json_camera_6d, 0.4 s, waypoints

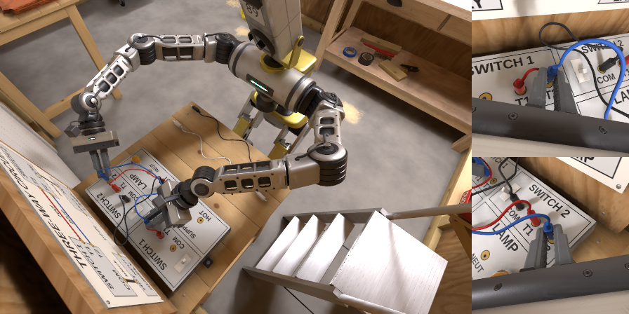R -396 49 718, 16 97 15, -97 19 -15, 11. L -232 174 650, -75 55 36, -38 -81 45, 11. Base. Camera 737, 4 -50 -86
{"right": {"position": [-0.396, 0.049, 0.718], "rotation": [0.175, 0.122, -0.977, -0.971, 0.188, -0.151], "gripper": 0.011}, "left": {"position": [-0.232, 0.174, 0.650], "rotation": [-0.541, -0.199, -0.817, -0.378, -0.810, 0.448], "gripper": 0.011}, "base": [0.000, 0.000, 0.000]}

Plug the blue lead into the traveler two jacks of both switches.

{"right": {"position": [-0.397, 0.054, 0.727], "rotation": [0.175, 0.122, -0.977, -0.971, 0.187, -0.151], "gripper": 0.000}, "left": {"position": [-0.233, 0.179, 0.661], "rotation": [-0.541, -0.199, -0.817, -0.378, -0.811, 0.447], "gripper": 0.000}, "base": [0.000, 0.000, 0.000]}
